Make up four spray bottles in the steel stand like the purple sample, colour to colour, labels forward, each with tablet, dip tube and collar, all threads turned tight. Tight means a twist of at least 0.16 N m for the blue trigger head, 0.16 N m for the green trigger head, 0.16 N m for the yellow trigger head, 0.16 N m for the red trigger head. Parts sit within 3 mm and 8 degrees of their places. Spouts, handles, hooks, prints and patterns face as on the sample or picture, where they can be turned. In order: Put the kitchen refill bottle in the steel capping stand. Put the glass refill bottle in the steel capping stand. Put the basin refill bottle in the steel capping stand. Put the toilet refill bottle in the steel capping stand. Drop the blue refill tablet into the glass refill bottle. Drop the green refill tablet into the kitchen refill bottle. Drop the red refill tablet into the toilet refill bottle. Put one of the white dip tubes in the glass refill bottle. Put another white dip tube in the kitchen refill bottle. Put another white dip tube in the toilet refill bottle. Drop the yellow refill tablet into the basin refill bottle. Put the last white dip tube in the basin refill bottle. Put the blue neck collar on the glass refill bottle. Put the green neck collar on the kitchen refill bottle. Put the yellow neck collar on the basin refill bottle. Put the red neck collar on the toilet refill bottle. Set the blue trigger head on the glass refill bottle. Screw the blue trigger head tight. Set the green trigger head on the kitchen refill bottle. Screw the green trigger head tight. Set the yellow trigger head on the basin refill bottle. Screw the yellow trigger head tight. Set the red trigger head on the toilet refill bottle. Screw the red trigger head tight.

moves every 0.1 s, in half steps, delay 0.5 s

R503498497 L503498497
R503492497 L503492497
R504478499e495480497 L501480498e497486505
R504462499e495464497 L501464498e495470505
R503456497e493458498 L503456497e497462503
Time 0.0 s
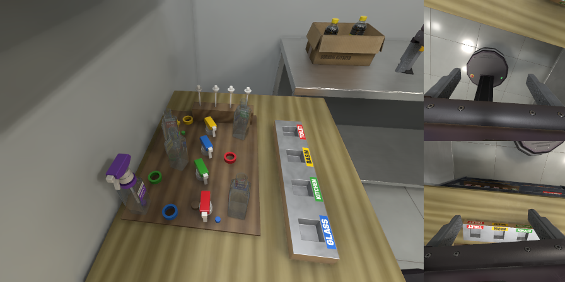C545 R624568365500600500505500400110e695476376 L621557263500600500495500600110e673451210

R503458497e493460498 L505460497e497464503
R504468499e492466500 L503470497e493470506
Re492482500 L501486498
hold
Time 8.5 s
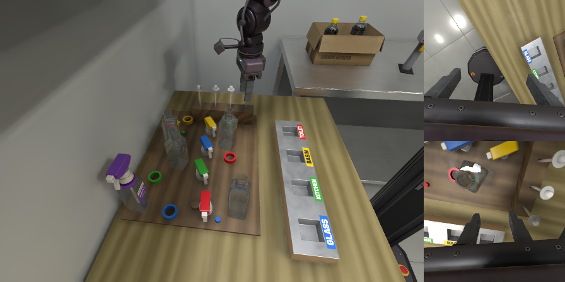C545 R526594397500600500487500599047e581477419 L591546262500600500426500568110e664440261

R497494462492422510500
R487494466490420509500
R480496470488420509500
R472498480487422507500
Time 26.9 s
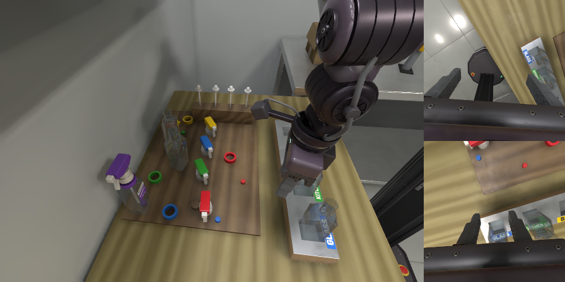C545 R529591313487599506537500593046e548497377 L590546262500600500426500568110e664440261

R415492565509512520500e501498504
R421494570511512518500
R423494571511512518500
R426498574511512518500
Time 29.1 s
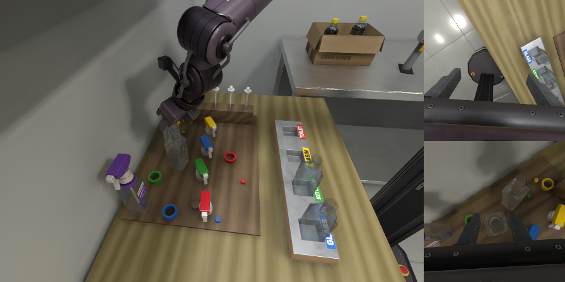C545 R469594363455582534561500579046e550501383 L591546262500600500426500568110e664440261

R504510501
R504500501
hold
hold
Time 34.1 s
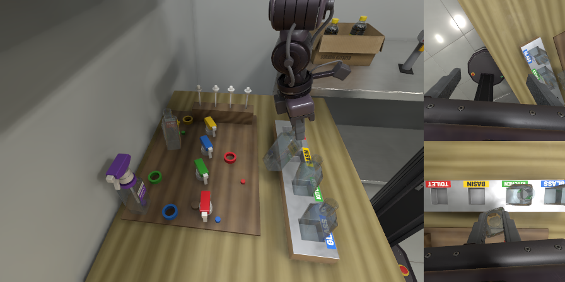C545 R558591351539592493485499401025e568498413 L591546262500600500426500568110e664440261

R503530503500500500500
R502518500
hold
hold
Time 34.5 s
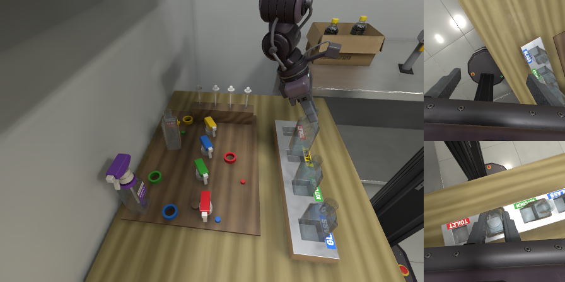C545 R567589361554582480465500406025e576495420 L591546263500600500426500568110e664440261

hold
hold
R500500500
R498502500
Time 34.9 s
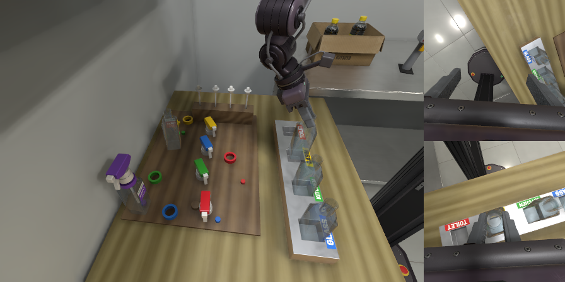C545 R567594361554582480465500406025e575496419 L590547262501600500426500568110e664440261

R500502500
hold
R504502501
R504504501
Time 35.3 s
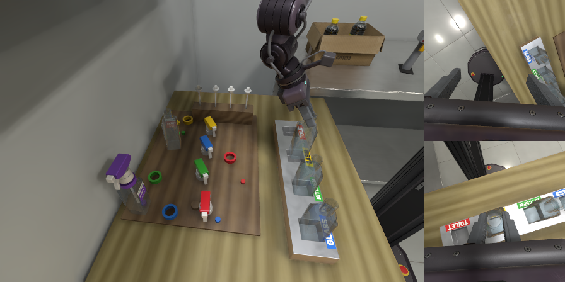C545 R567594361554582480465500406025e575496419 L591546262500600500426500568110e664440261

R504506499
R502508500
R502514501
R504522501
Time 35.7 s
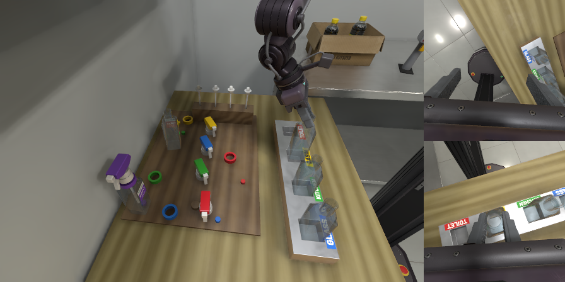C545 R567595361554582480465500406025e574496419 L591546262500600500426500568110e664440261

R504526499
R502524500
R502518501
R502510501
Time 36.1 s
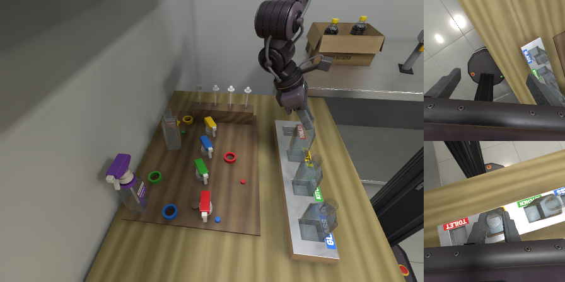C545 R567597361554582480465500406025e573496418 L591546262500600500426500568110e664440261

hold
hold
R504498499500502500517
hold
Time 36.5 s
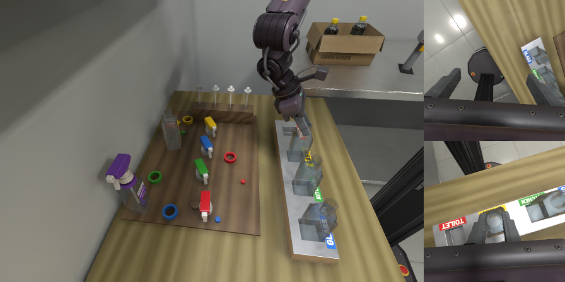C545 R567603361554582480465500406025e571497416 L591546262500600500426500568110e664440261

hold
hold
hold
hold
hold
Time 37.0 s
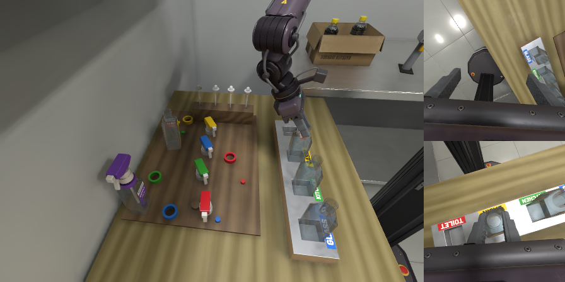C545 R567603361554582480465500406025e571497416 L591546262500600500426500568110e664440261

hold
R502484501500500500504
R504466501
R509452504500498502500
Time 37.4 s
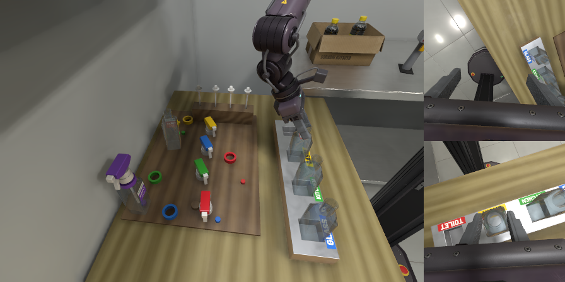C545 R567603361554582479465500406042e571497416 L591546262500600500426500568110e664440261

R516450513500496502500
R532466535500488500500
R548492558500478502500
R549520572501462504500
R541540580501446504500e493502498
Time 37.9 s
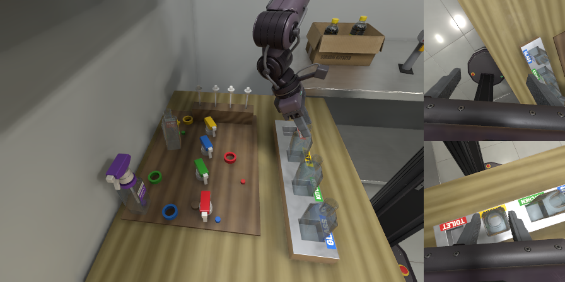C545 R567598361554582480465500406046e574496418 L590546262500600500426500568110e664440261

R523552585501434506500
R502556582500428508500
R476554578498428509500
R452548570498428507500
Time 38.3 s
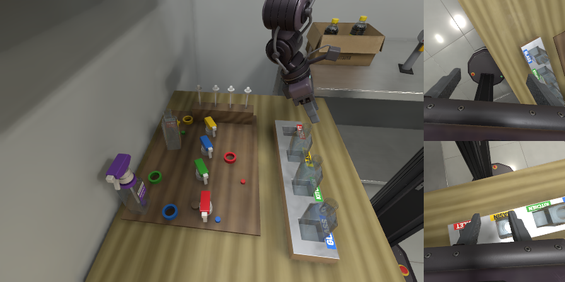C545 R574594371554583487478499403046e580491422 L591546262500600500426500568110e664440261

R430534557498426507500
R413520540496426507500
R404508526494426508500
R398500513493428506500
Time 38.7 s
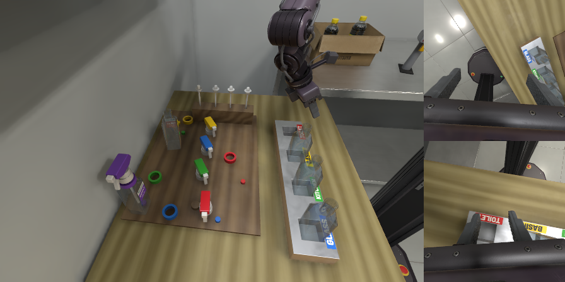C545 R577606389550585514528499404046e575493419 L590546262500600500426500568110e664440261

R396490506493428506500
R397484499493426504500
R398480495493426504500
R398480489492426502500
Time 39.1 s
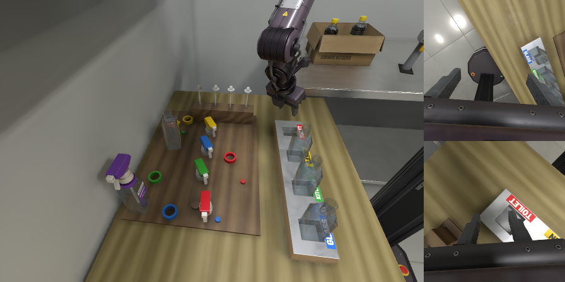C545 R560613401532588535575499434046e569497414 L591546262500600500426500568110e664440261

R400476486492426500500
R401472484492426500500
R402470481494428500500
R404470479493428498500
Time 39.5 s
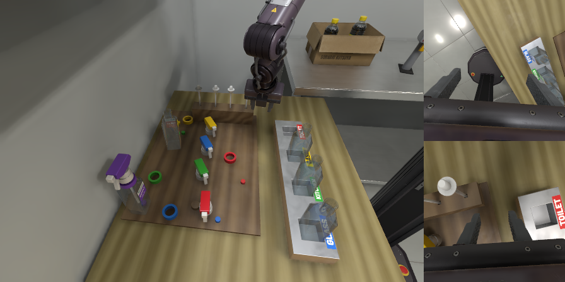C545 R536611402507591541599499485046e568497413 L591546262500600500426500568110e664440261

R405470476493426496500
R405468476495426495500
R406468472497428495500
R408466470497430495500
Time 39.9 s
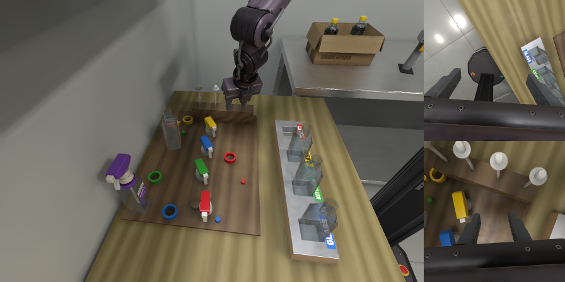C545 R513606399486593533592500540046e569496414 L591546262500600500426500568110e664440261

R408466470497440497500
R412470471499452496500
R425478472500468498500e448532418
R440486476500484500500
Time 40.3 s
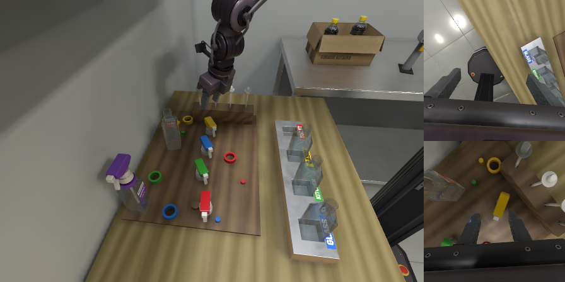C545 R491599394476595517556499583046e566498411 L591546262500600500426500568110e664440260

R463496485500494502500
R488510495
R500508502
hold
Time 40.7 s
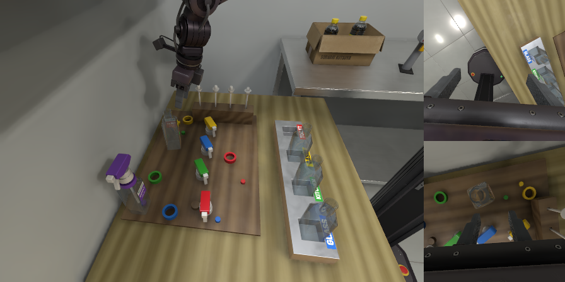C545 R470593387475597504518500598046e557505398 L591546262500600500426500568110e664440260

hold
hold
hold
hold
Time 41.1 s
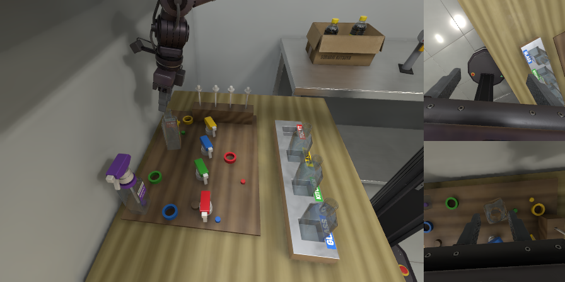C545 R462594384475597503513500599046e552508389 L590546262500600500426500568110e664440260

hold
R508498500
R508498500
hold
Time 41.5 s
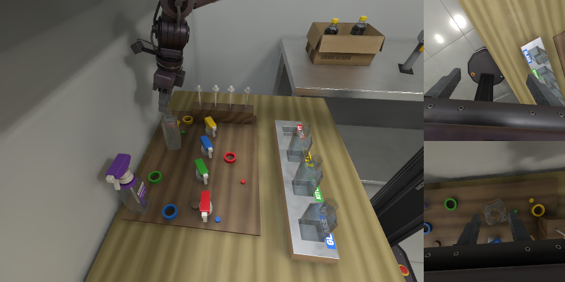C545 R462594384474597503513500599046e552508389 L591546262500600500426500568110e664440260

hold
hold
R506508499
R508522500
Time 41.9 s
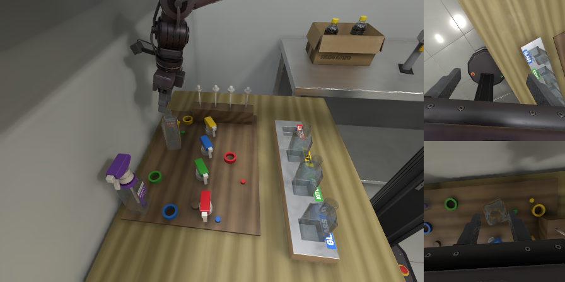C545 R462594384474597504513500599046e553508389 L591546262500600500426500568110e664440260

R508532500
R506534500
R506530499
R508522500
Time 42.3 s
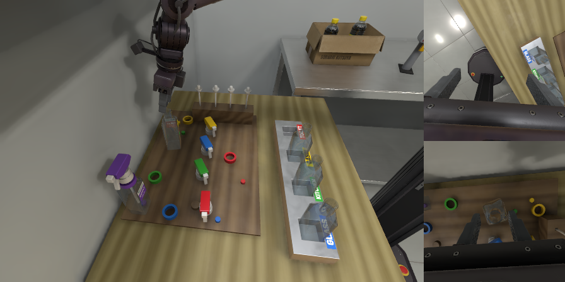C545 R462595384474597503513500599046e552508389 L591546262500600500426500568110e664440260

R508510498
hold
R506496500
hold
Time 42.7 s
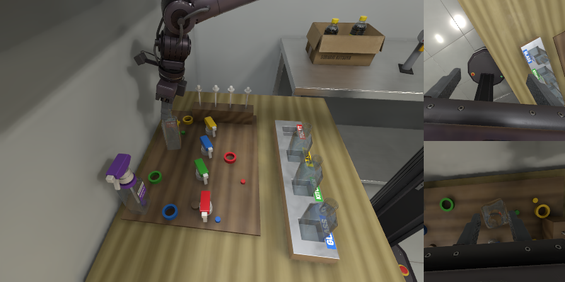C545 R463603384475597504513500599046e552512386 L591546262500600500426500568110e664440260

hold
hold
hold
hold
R508496500
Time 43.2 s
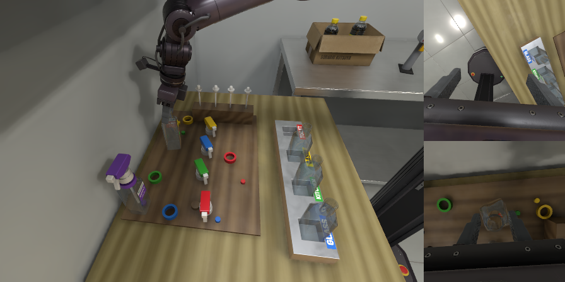C545 R463605384474597503513500599046e552513386 L591546262500600500426500568110e664440260

hold
hold
R506496500
hold
R506496500500500500476
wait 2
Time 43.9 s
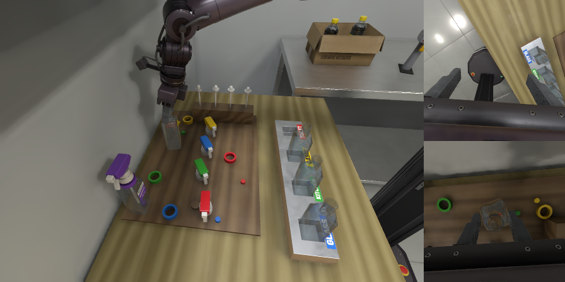C545 R463605384474597504513500599046e552513386 L591546262500600500426500568110e664440260

hold
hold
hold
hold
hold
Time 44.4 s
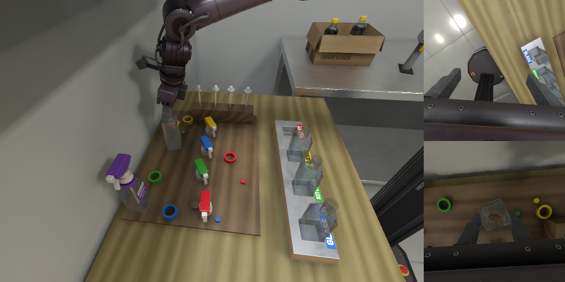C545 R463604384475597504513500599031e552513386 L591546262500600500426500568110e664440260

R508480500500500500492
R515464502
R538452511500508500500
R563442519500518500500
R582444529500532500500
R595456534500546500500
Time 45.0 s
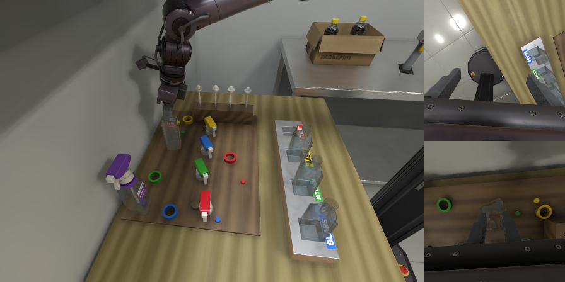C545 R463604384475597504513500599026e552512387 L591546262500600500426500568110e664440260

R601468534500552500500
R603474534498556500500
R605480531498556499500
R605482531500556498500
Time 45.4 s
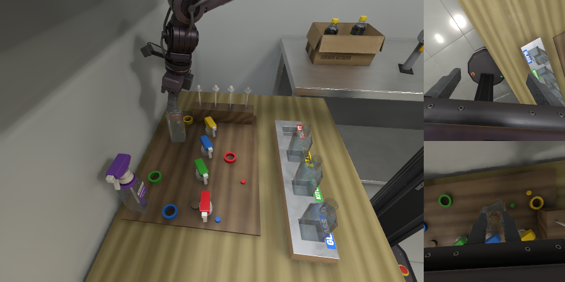C545 R472593387475597506523500597025e560502404 L590546262501600500426500568110e664440260

R607486531500556498500
R610488526500556498500
R613492521500556498500e543482524
R611494515500556500500e539474517
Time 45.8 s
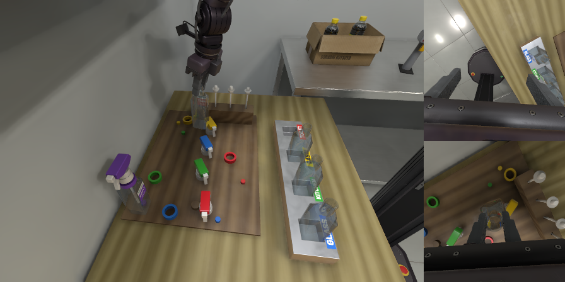C545 R494586395478596515559501580025e573492417 L591546262500600500426500568110e664440260

R611496507500556500500e531460507
R611500499500556498500e526464504
R611504489500556498500e518466498
R609508483500556498500e514472497
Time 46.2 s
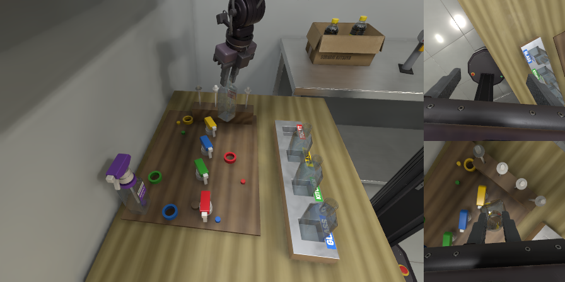C545 R517584401487597523587500549025e584486424 L591546262501600500426500568110e664440260

R607512475500552498500
R603516466500544500500
R584524466500530500500
R562530474500516500500
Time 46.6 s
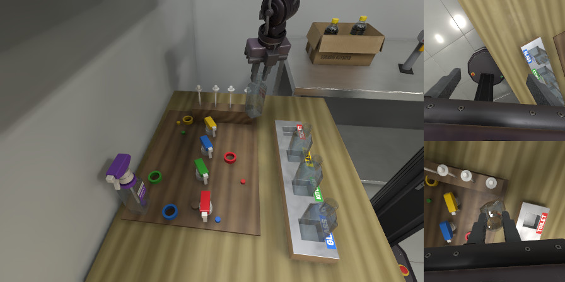C545 R542584402498597526600500508025e591477425 L591546262500600500426500568110e664440260

R535532485500508498500
R513528495
R504518499
hold
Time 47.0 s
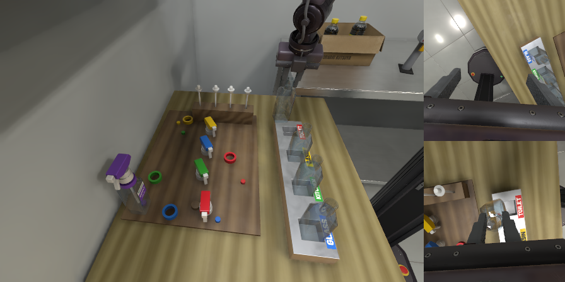C545 R564587395507597525596500472025e593475425 L591546262500600500426500568110e664440261

hold
hold
hold
hold
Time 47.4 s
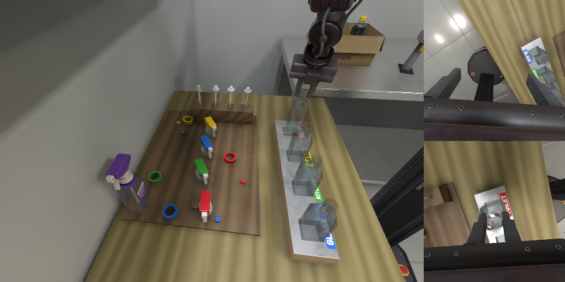C545 R570594392509596525594499467025e589477424 L590546262500600500426500568110e664440261

R500500500
R498500500
R498500500
hold
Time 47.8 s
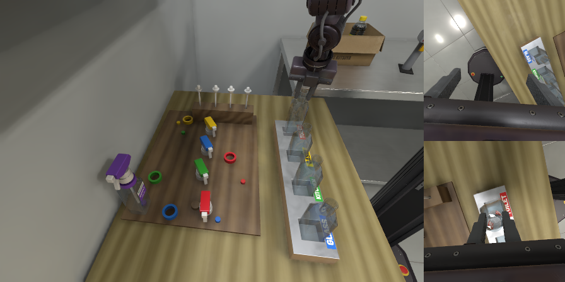C545 R570594392509597525594499467025e589477424 L591546262500600500426500568110e664440260

hold
hold
hold
R502502500
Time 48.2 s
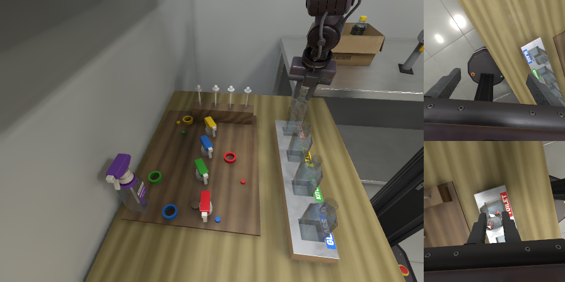C545 R570594392509597525594499467025e588478424 L590546262500600500426500568110e664440261

R502506500
R502510500
R502518500
R504524501
R504526501500500502500
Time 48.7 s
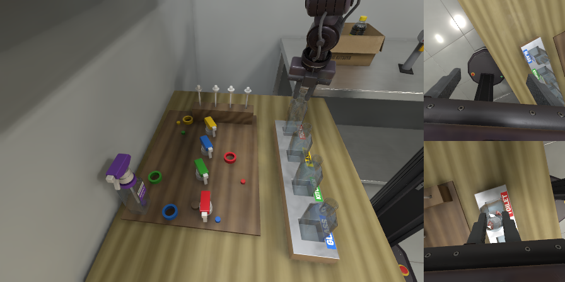C545 R569595392509597525594499467025e588478424 L591546262500600500426500568110e664440260

R502524500
R502516500e489516499
R504508499
R504504501
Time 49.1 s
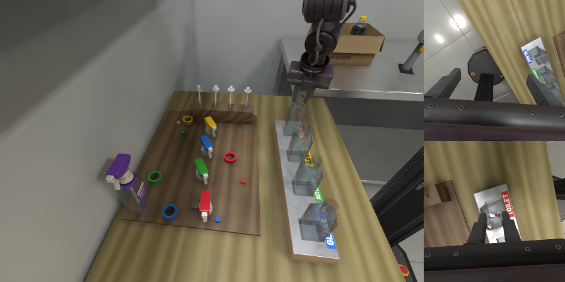C545 R569599392509597524594499467025e585480423 L591546262500600500426500568110e664440261

hold
hold
hold
R502498500
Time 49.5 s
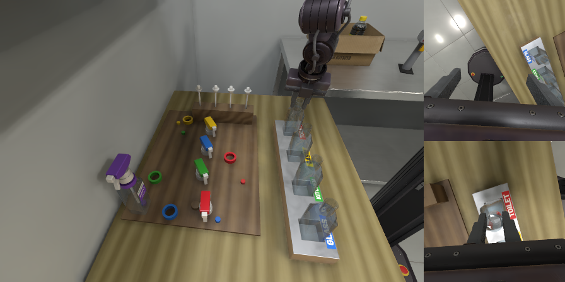C545 R569603392509597525594500467025e583482422 L591546262500600500426500568110e664440260

R502498500500500500517
hold
hold
hold
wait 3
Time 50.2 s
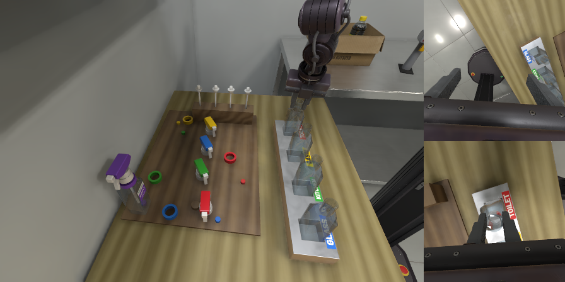C545 R569603392509597525594500467025e583482422 L591546262500600500426500568110e664440260

hold
R504482501
R502466500
R496464491
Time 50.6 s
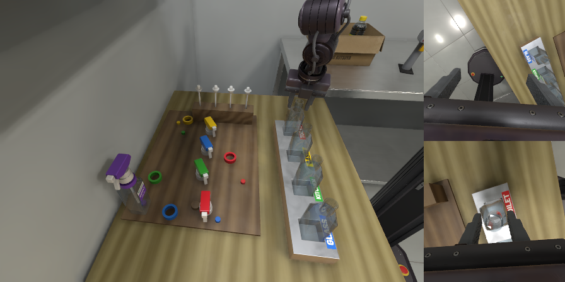C545 R569603392509597525594500467042e583482422 L591546262500600500426500568110e664440260

R486470479498496500500
R464486454498484500500
R444506432496470501500
R434518420494458501500
R434522418492448500500
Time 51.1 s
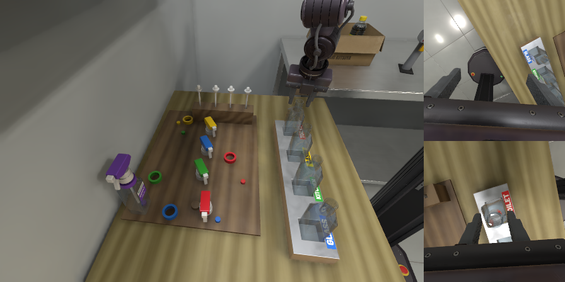C545 R569598392508597525594500467042e585480423 L591546262500600500426500568110e664440260

R436524419492442500500
R437524421492440500500
R437526421492440500500
R437528421491442498500
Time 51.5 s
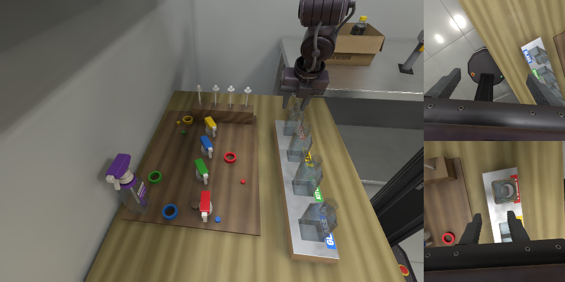C545 R557598378503597523599500488042e575488419 L591546262500600500426500568110e664440261

R437528421491442496500
R434530420491442496500
R435530422493442496500
R437530423493440496500e469542434
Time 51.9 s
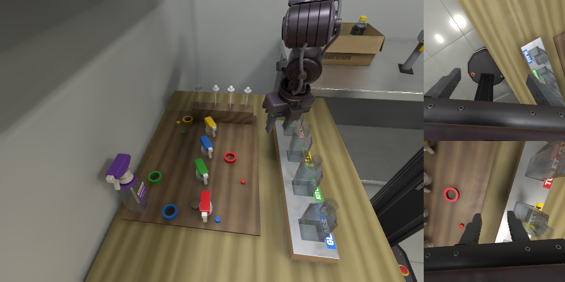C545 R542604360495599516594499533042e565499410 L591546262500600500426500568110e664440261

R437530421493440496500e468536423
R437532421495442495500
R439534423497444495500
R440538426497448495500
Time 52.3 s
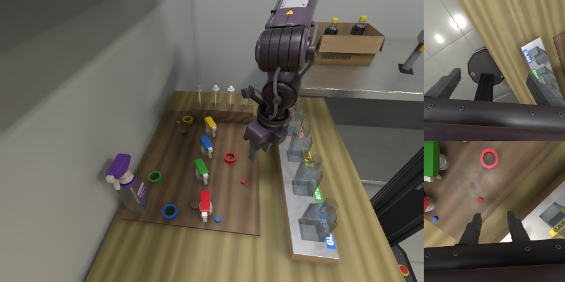C545 R526612342494600507571499571042e557510398 L590546262500600500426500568110e664440261

R447538437499462496500
R459536451500478498500
R478532470500490500500
R493524489
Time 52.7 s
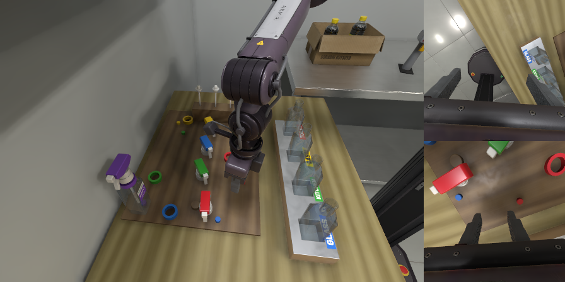C545 R512620324498600501533500595042e551518379 L591546262500600500426500568110e664440261

R500512502
hold
R504498501
hold
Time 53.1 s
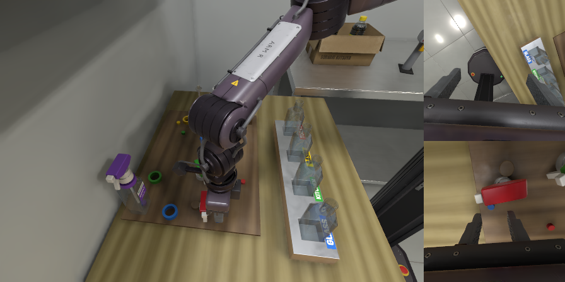C545 R502628312501600500513500599042e550524358 L590546262500600500426500568110e664440261

R506500499500500500488
R506512500
R504526501
R504528501
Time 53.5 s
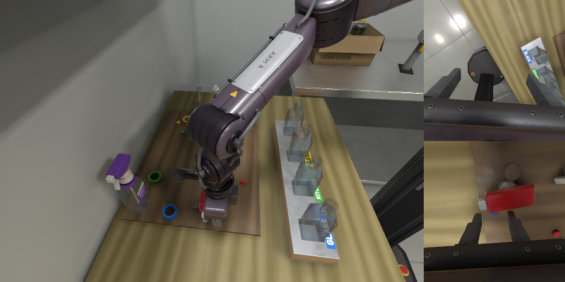C545 R501630313500600500513500599042e551526356 L591546262500600500426500568110e664440261

R507524502
R505512503
hold
hold
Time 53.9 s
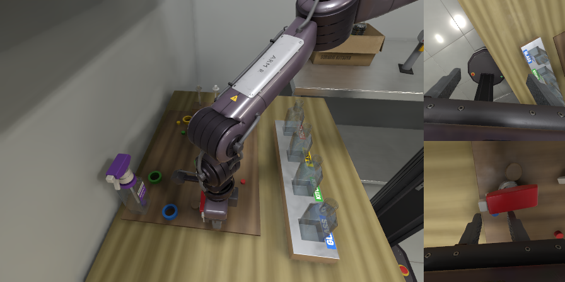C545 R501634312501600500513500599042e552527353 L591546262500600500426500568110e664440261

R506496500
hold
hold
hold
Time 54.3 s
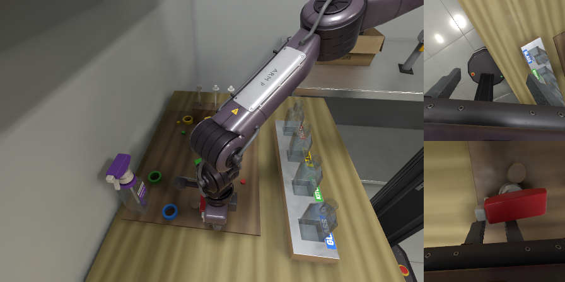C545 R501637312500600500513500599030e553529351 L591546262500600500426500568110e664440261

hold
R507496502
R509496502
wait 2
R505496503
R505496503498500500481
